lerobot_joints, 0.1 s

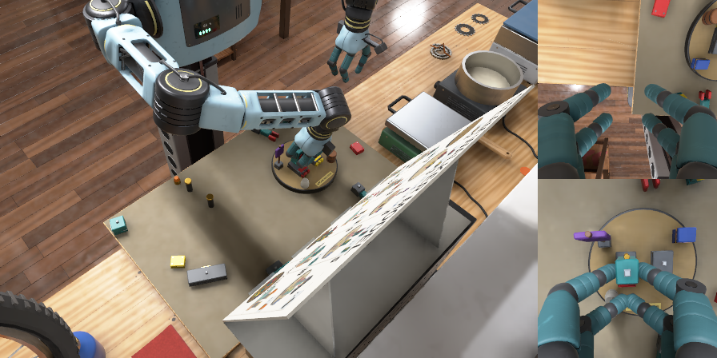R joints 92 11 -107 79 -70 79 153, 428 2 958, -26 2 -96, -2 100 2, 15, tips 18 -16 130, 19 16 131, -19 5 127, -19 -5 127. L joints 108 74 -106 136 -86 87 -26, 343 238 1045, 0 0 -100, 4 -100 0, 34, tips 18 25 131, 19 -25 131, -19 -25 131, -19 25 131. Torso joints 765. Base. Camera 853 -526 1796, -42 40 -81, 67 74 2
{"right_j1.pos": 91.8, "right_j2.pos": 11.1, "right_j3.pos": -107.1, "right_j4.pos": 79.3, "right_j5.pos": -70.4, "right_j6.pos": 79.3, "right_j7.pos": 152.6, "right_grip.pos": 13, "right_thumb_x.pos": 17.9, "right_thumb_y.pos": -15.7, "right_thumb_z.pos": 130.0, "right_index_x.pos": 18.6, "right_index_y.pos": 15.5, "right_index_z.pos": 131.2, "right_middle_x.pos": -18.6, "right_middle_y.pos": 4.7, "right_middle_z.pos": 127.5, "right_ring_x.pos": -18.6, "right_ring_y.pos": -5.1, "right_ring_z.pos": 127.3, "left_j1.pos": 108.3, "left_j2.pos": 73.6, "left_j3.pos": -106.1, "left_j4.pos": 136.3, "left_j5.pos": -85.7, "left_j6.pos": 87.4, "left_j7.pos": -26.1, "left_grip.pos": 30, "left_thumb_x.pos": 18.4, "left_thumb_y.pos": 25.2, "left_thumb_z.pos": 131.0, "left_index_x.pos": 18.6, "left_index_y.pos": -24.7, "left_index_z.pos": 131.1, "left_middle_x.pos": -18.6, "left_middle_y.pos": -24.7, "left_middle_z.pos": 130.9, "left_ring_x.pos": -18.6, "left_ring_y.pos": 24.9, "left_ring_z.pos": 130.9, "t1.pos": 765.0, "forward.pos": 0.0, "left.pos": 0.0, "turn_left.pos": 0.0}

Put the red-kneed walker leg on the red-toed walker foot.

{"right_j1.pos": 91.2, "right_j2.pos": 11.4, "right_j3.pos": -107.4, "right_j4.pos": 79.5, "right_j5.pos": -70.9, "right_j6.pos": 78.3, "right_j7.pos": 152.4, "right_grip.pos": 0, "right_thumb_x.pos": 18.1, "right_thumb_y.pos": 10.0, "right_thumb_z.pos": 116.7, "right_index_x.pos": 18.6, "right_index_y.pos": -24.1, "right_index_z.pos": 105.3, "right_middle_x.pos": -18.6, "right_middle_y.pos": -22.6, "right_middle_z.pos": 107.6, "right_ring_x.pos": -18.6, "right_ring_y.pos": 21.9, "right_ring_z.pos": 108.3, "left_j1.pos": 108.3, "left_j2.pos": 73.7, "left_j3.pos": -106.1, "left_j4.pos": 136.3, "left_j5.pos": -85.7, "left_j6.pos": 87.4, "left_j7.pos": -26.1, "left_grip.pos": 30, "left_thumb_x.pos": 18.4, "left_thumb_y.pos": 24.7, "left_thumb_z.pos": 131.4, "left_index_x.pos": 18.6, "left_index_y.pos": -25.1, "left_index_z.pos": 131.2, "left_middle_x.pos": -18.6, "left_middle_y.pos": -25.1, "left_middle_z.pos": 131.0, "left_ring_x.pos": -18.6, "left_ring_y.pos": 25.2, "left_ring_z.pos": 131.0, "t1.pos": 765.0, "forward.pos": -0.1, "left.pos": -0.1, "turn_left.pos": 0.0}
